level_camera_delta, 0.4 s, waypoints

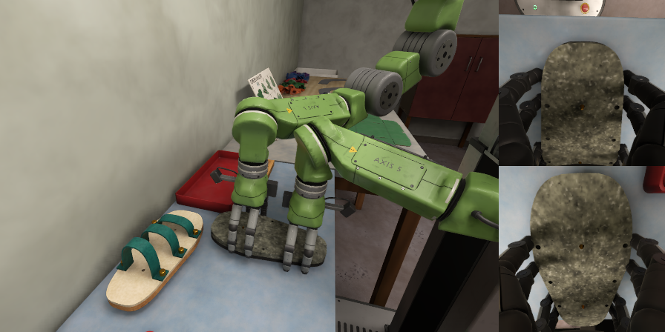R 7 408 469, -3 100 1, 28 0 96, 111, tips 19 -63 148, 18 63 147, -18 65 147, -18 -65 147. L 119 430 437, -3 100 1, -28 0 -96, 91, tips 19 53 146, 18 -53 146, -18 -55 146, -18 59 147. Base. Camera 1224, 1 47 89, 100 -2 0

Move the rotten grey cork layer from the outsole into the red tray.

R502487499501500503485t500527502i500458500m500458501r500545500 L500504498500500500472t500475499i500539496m500538496r500462498 B500501500
